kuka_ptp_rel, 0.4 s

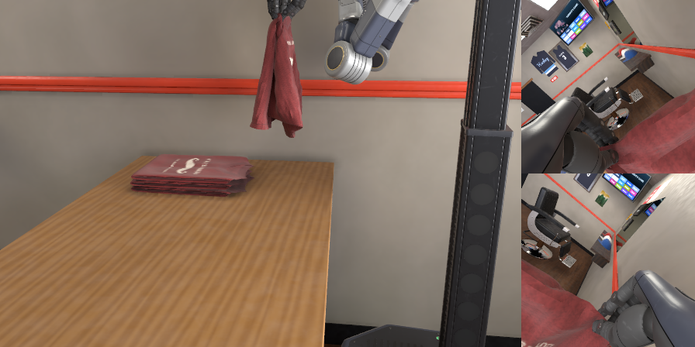R joints 36 34 -41 131 16 -94 17, 479 -172 1328, 40 5 -92, 91 11 40, 0, tips 21 35 125, 22 53 126, 2 48 126, -13 47 122, -27 49 109. L joints -18 36 -32 120 -31 -110 35, 456 29 1328, 40 4 -92, -91 -11 -40, 2, tips 12 -35 125, 21 -51 126, 3 -53 127, -13 -49 122, -28 -49 109. Torso joints 842. Base. Camera 105 1510 1309, 25 -93 -28, -97 -26 0

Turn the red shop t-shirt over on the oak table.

R: PTP_REL {A1 0.62, A2 -1.05, A3 -0.08, A4 1.11, A5 -0.18, A6 0.27, A7 -0.45}
R: GRIP(0.0)
L: PTP_REL {A1 -0.27, A2 -0.57, A3 -0.75, A4 0.56, A5 -1.08, A6 0.02, A7 0.26}
L: GRIP(0.0)
